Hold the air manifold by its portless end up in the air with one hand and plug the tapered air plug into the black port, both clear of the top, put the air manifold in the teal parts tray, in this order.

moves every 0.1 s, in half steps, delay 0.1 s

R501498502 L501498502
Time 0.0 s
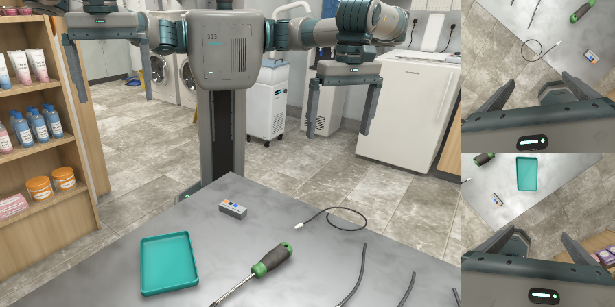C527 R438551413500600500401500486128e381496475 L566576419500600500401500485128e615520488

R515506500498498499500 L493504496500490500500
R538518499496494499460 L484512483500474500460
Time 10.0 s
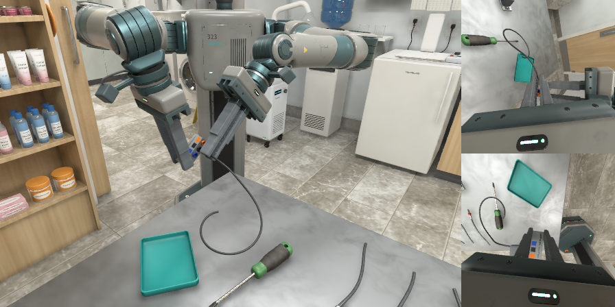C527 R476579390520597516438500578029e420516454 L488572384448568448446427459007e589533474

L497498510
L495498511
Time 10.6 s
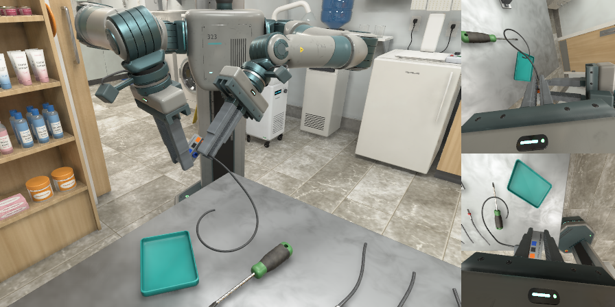C527 R475579390520597516438500578029e420516454 L487572386449568447446427458007e589533474

R505498497499504498500 L487498517
R507496496 L487498517501504502500
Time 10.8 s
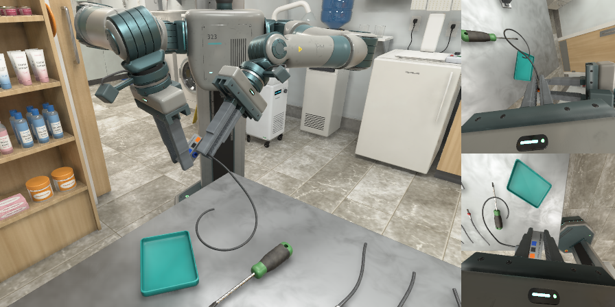C527 R475579390520597516438500578029e420516454 L486572387449568447446427458007e589533474

R509496492497506497500 L486498519
R511496493 L486498519
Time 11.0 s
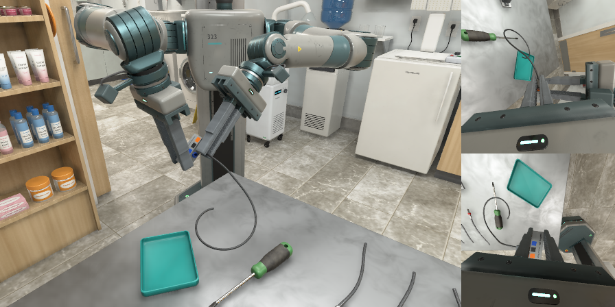C527 R476579390521597516437500578029e420516454 L486572387448568447446427459007e589533474

R511496493 L485498521503504503500
hold
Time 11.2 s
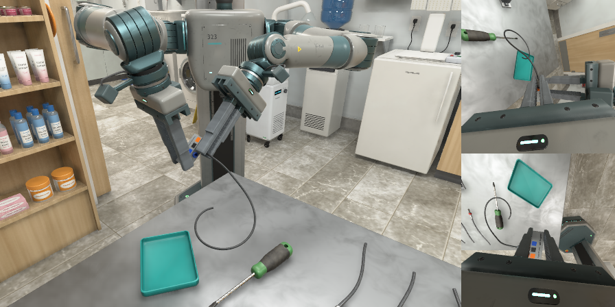C527 R476579389521597515438501578029e420516454 L486572387448567447446426459007e589533474

hold
hold
R505496497500504500500 L490498514502504501500
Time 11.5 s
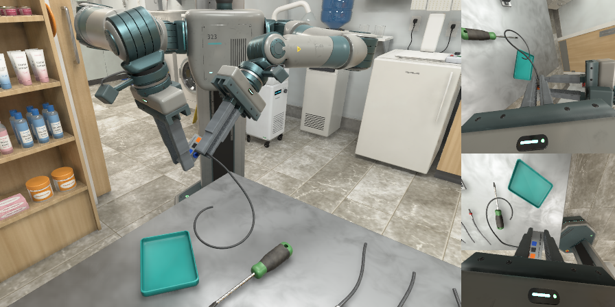C527 R476579389521597515438501578029e420516454 L486572388448567447447426458007e589533474

R502496501500502500500 L493498510
R499496504 L496498507500502500500
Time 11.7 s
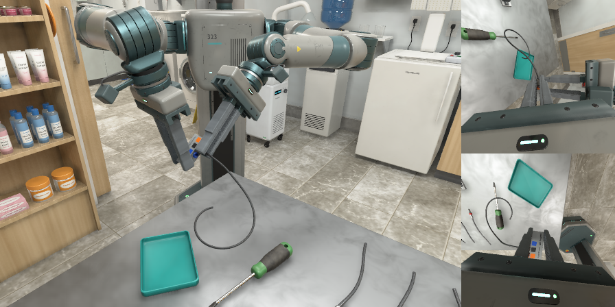C527 R476579389521597516438501578029e420516454 L486572388448568447446427458007e589533474

R498496506501500502500 L499498504
L502498501
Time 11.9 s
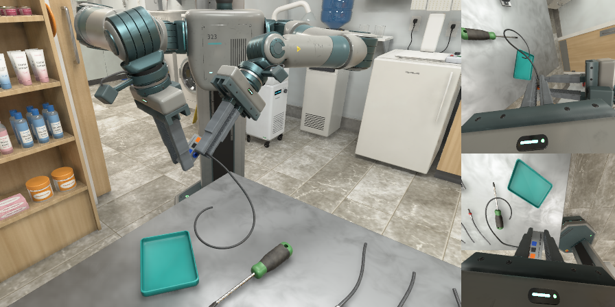C527 R476579390520597516438500578029e420516454 L486572388448567447446427459007e589533474

L505498497
hold
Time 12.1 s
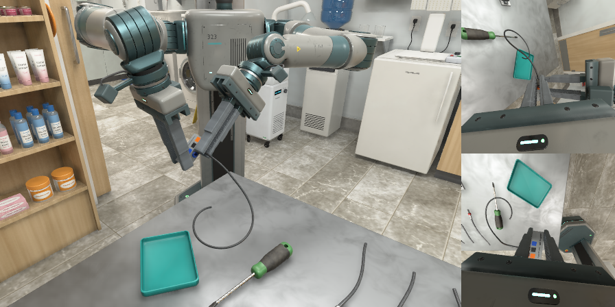C527 R476579390520597516438500578029e420516454 L486572388448567448446426459007e589533474

L505498497
hold
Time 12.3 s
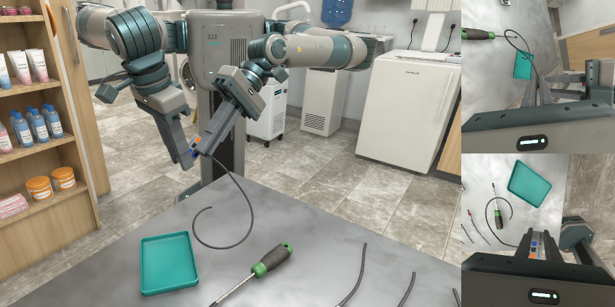C527 R476579389520597516438500579029e421516454 L486572387447568448446426459007e589534474

hold
hold
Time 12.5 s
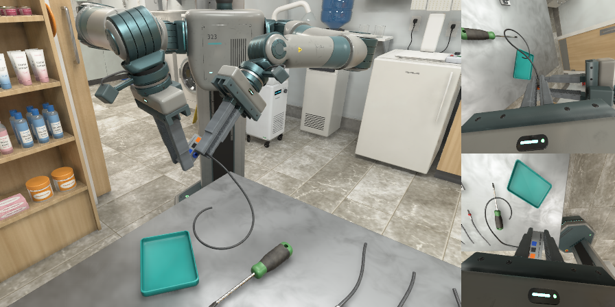C527 R476579389520597516438500579029e421516454 L486572387447568448446427459007e589534474

hold
L501498502
L499498504498498499514
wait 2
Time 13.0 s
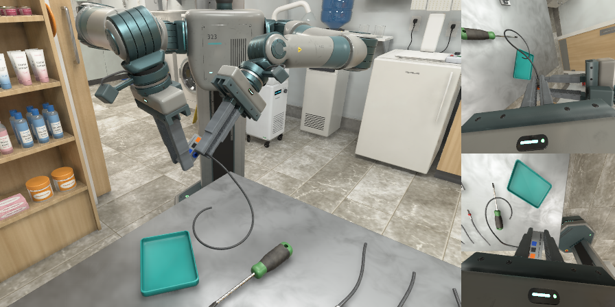C527 R476579390520597516438500578029e421516454 L486572388448567448446426459007e589534474

L501498504500500500500
hold
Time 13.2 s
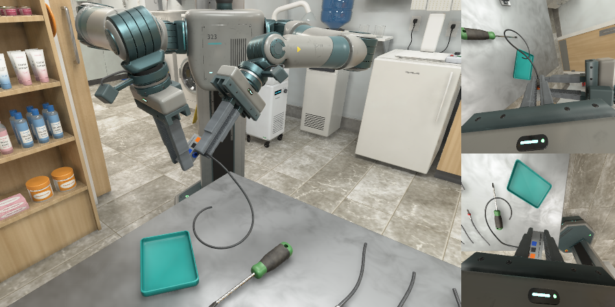C527 R476579390520597516438500578029e421516454 L486572388448567448446426459021e589534474

hold
L503496503
L512486508
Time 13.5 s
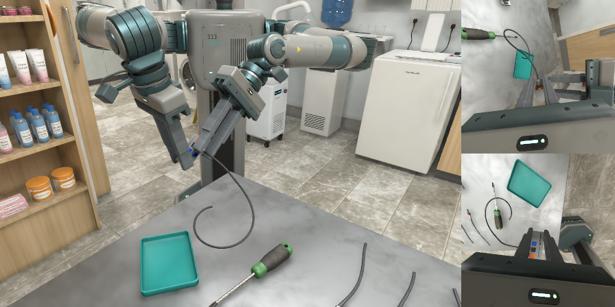C527 R476579390520597516438500578029e421516454 L486572388448567448446426459021e589534474

L523474513
L539458522
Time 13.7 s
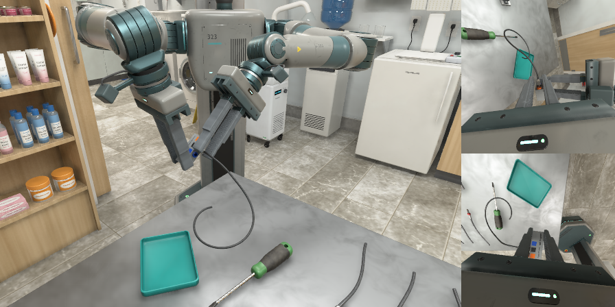C527 R476579390520597516438500578029e421516454 L486572388448568448446427459021e590533474

R499498502498502501500 L554446529
R486498485493504508500 L571432536e565462528
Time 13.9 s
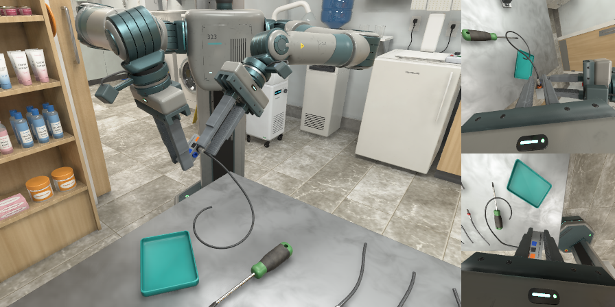C527 R476579390520597516438500578029e421516454 L489569389448567448446426459021e594531476

R470500466488508519500 L582422541
R453508442479514535500 L591416544
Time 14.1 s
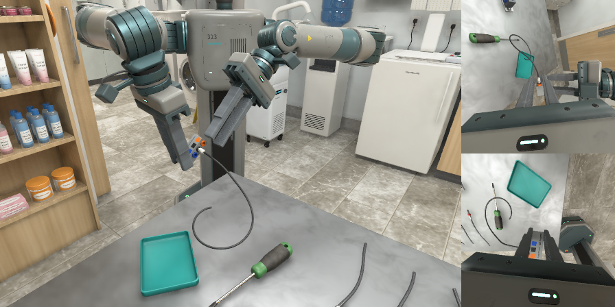C527 R474579388517598514439499579029e421515454 L496562393448567447446426459021e600528478

R438520427471520550500 L594416547
R434534426463522560500 L587424543
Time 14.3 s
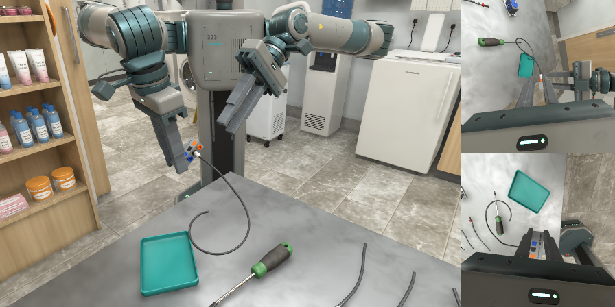C527 R471580384510599509441498581029e425514453 L501557395448567447446426459021e606525482

R439548432460524563500 L573436536
R447568447458524565500 L547458524
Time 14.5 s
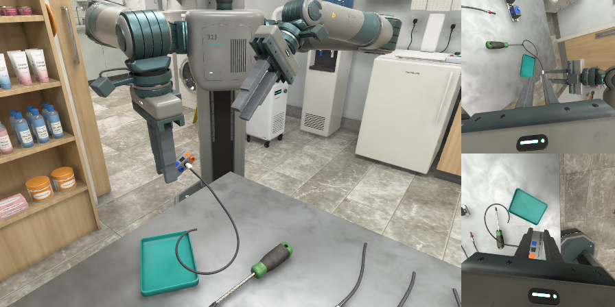C527 R466583378494600500447497585029e430514453 L508552398448567447447426459021e611522485

R456588460458524563500 L525476514
R468608474466518550500
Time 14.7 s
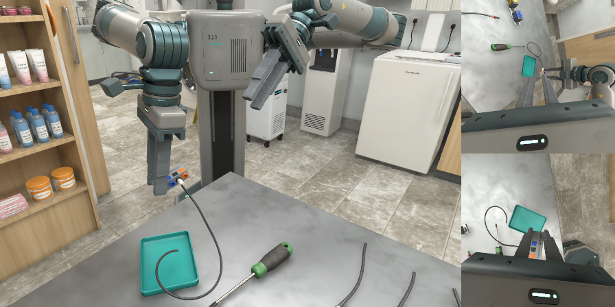C527 R461590373473596489455498589029e434515453 L513548400448567448447426459021e613522486

R480620484476512537500
R490618493
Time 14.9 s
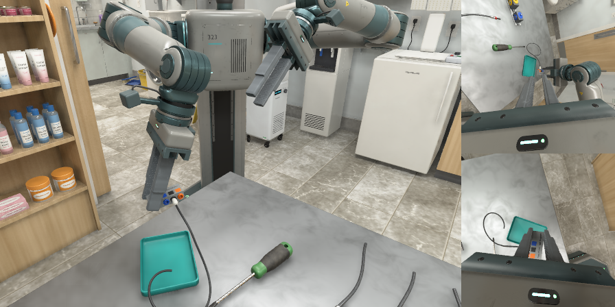C527 R460597371463592484458499591029e438520452 L513548400448567448446426459021e614521487

R496608499 L499498504
R498586501
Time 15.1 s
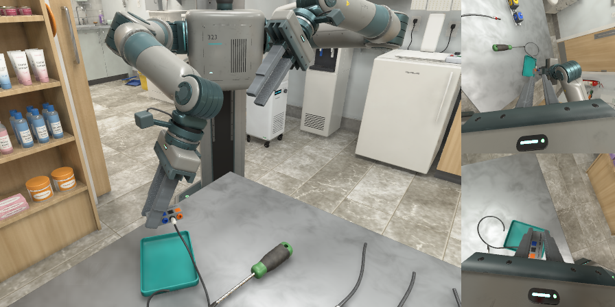C527 R459606371458589482460500592029e440526451 L513548400448567448446426459021e614521487

R499566504
R499540504
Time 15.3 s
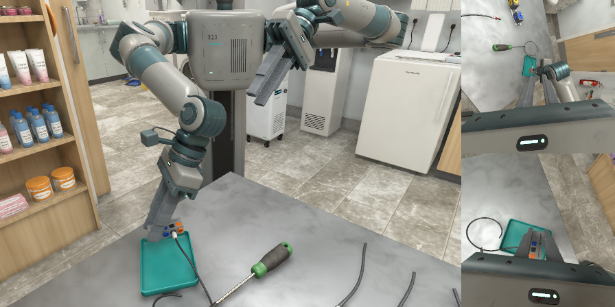C527 R459613371457589481460500592029e441530451 L513548401448567448446426459021e614521487

hold
R499506502
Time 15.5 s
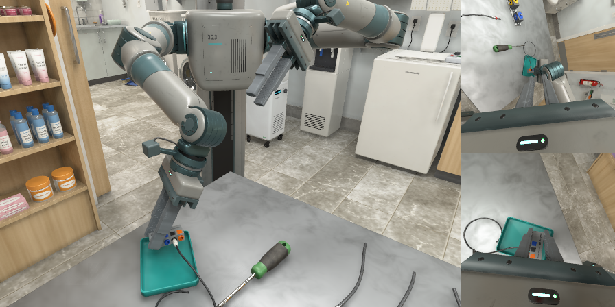C527 R459617371457588481460500592029e441531451 L513548401448567448446426459021e614521487

hold
L499498502
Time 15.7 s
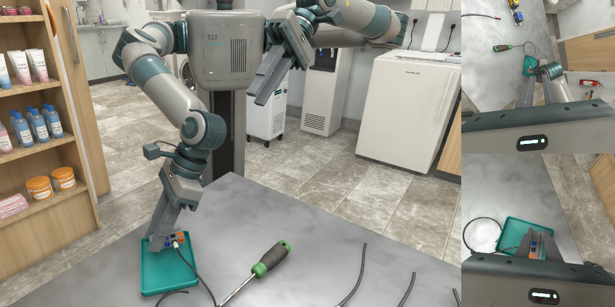C527 R459617371457588481460500592029e442531451 L513548401448567448446426459021e614521487

hold
hold
hold
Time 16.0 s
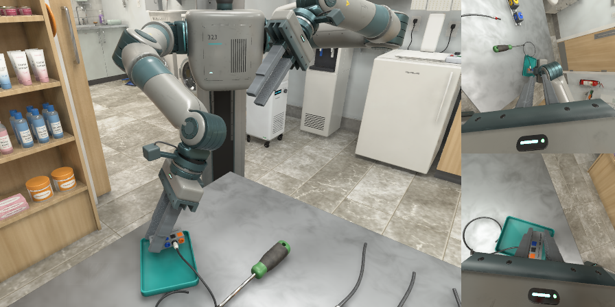C527 R459617370457589481460500592029e442531451 L513548400448567448446426459021e614521487

hold
R498496506 L497498503
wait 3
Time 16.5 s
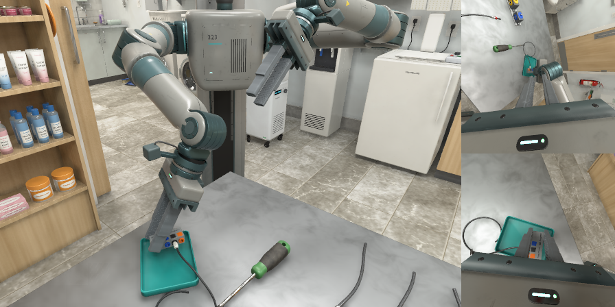C527 R459617371457589481460500592029e441531451 L513548401448567448446426459021e614521487

hold
R498506501500502500500
R496514499499504502500
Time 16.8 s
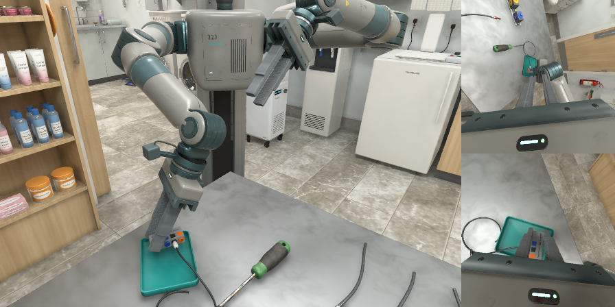C527 R459617371457589481460500592029e441531451 L513548401448567448446426459021e614521487

R496518499
R498518499
